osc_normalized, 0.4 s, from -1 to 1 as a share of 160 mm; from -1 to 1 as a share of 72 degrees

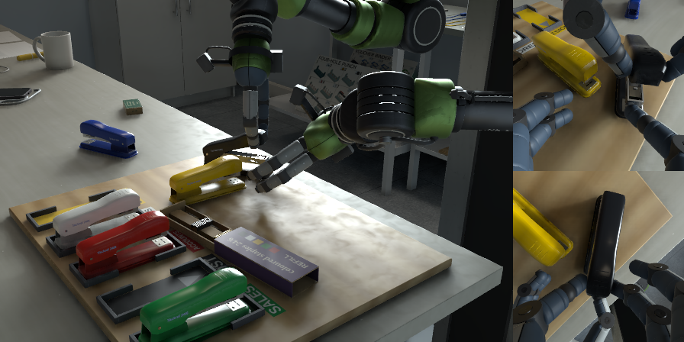R 346 -197 834, -6 -3 -100, -67 -74 6, 31, tips 0 -19 146, 12 41 147, -12 17 149. L 358 -148 788, 49 -63 -61, -82 -57 -6, 55, tips 0 37 145, 12 -36 147, -12 -35 147. Camera 873 524 1160, -54 -74 -40, -80 59 -1

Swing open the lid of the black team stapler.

[0.120, -0.206, 0.211, 0.030, 0.019, 0.000, 0.74, 0.000, 0.000, 0.000, 0.000, 0.000, 0.000, 0.000, 0.000, 0.000, 0.000, -0.001, 0.000, 0.000, 0.000, 0.000, 0.07, 0.000, 0.000, 0.000, 0.000, 0.000, 0.000, 0.000, 0.000, 0.000]
